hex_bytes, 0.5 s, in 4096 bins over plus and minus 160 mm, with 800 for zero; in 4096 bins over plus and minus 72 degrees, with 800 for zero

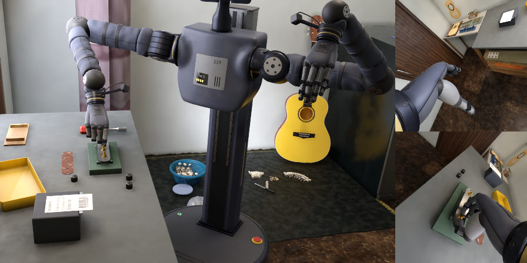R -279 704 1458, 0 100 1, 26 1 -96, 5, tips 18 32 106, 18 62 108, 6 44 74, -10 40 65, -22 39 58. L 325 394 1217, 0 100 0, 45 0 89, 96, tips 15 12 123, 21 -106 124, 4 -106 125, -13 -107 122, -28 -104 102. Camera 740, 2 40 92, 100 -6 0

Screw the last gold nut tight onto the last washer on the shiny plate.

80280C8077F87F4406F0A8008008008008008008008008008008008007FE7FF80D800800800800800800000800800800800800800800800800800800800800800800
